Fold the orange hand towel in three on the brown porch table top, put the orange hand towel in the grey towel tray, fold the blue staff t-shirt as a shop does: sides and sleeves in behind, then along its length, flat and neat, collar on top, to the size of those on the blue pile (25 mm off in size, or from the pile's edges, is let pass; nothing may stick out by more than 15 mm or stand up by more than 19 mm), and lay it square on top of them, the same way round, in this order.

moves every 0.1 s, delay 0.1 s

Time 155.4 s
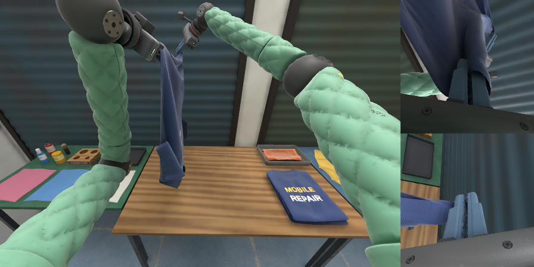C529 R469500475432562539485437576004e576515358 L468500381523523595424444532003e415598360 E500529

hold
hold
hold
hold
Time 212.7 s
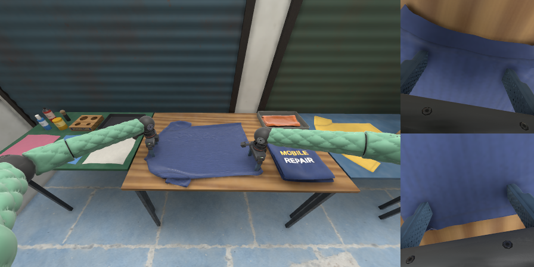C542 R580680386500600500492500600100e670576310 L424680412500600500492500600100e342603318 E500541

R517499498e503498496
R517499498e503498496
R517499497e503497496
R517499497e503500495
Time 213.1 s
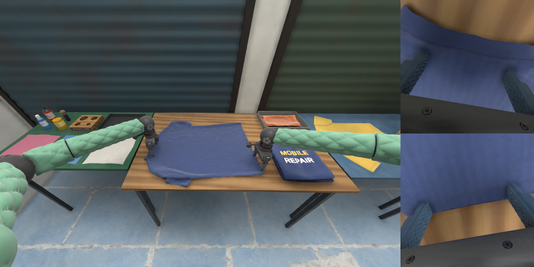C542 R588680385500600500492500600100e674574305 L424680412500600500492500600100e342603318 E500541

R517498498e503501495
R514496498e502499497
R504484498
R494472499500499500494
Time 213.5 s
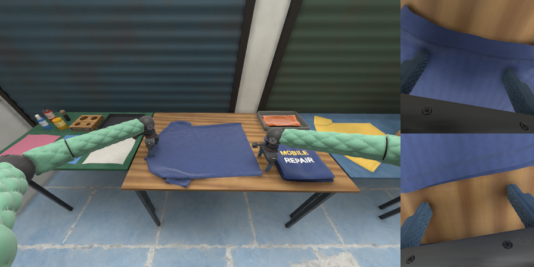C542 R595678385500600500492500600100e676572300 L424680412500600500492500600100e341603318 E500541

R491473498500493500500
R492479497500487500489
R494484496500484500500
R495484497500484500494
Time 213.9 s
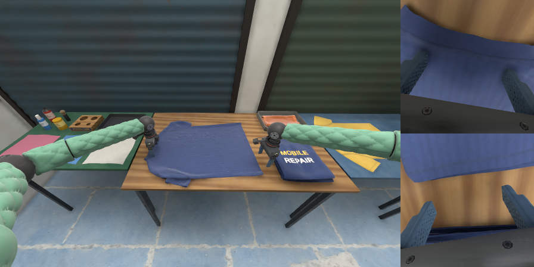C542 R592669384500600500479500598088e677570300 L424680412500600500492500600100e342603318 E500541

R495484497500484500500e497494506
R495484496500485500494e497494506
R495484496500485500500e496495507
R495484497500484500494
